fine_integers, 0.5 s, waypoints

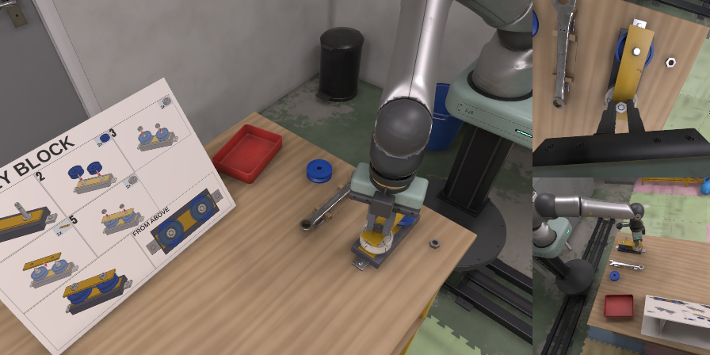R 672 37 76, 1 0 -100, -33 94 0, 16. Camera 1095 220 662, -46 -52 -72, -70 71 -6
67211,3704,7635,-5247,30912,14,1624

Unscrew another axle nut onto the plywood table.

67124,3657,7640,-21250,23091,36,1279
